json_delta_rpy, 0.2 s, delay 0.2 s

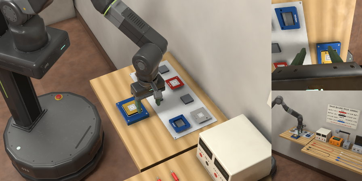R 675 -143 64, 0 0 -100, -64 -77 0, 66. Camera 1037 -925 1054, -32 61 -72, 91 41 -5

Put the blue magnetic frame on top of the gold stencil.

{"arm": {"position": {"x": 41.7, "y": 0.2, "z": -1.6}, "grip": 0.66}}
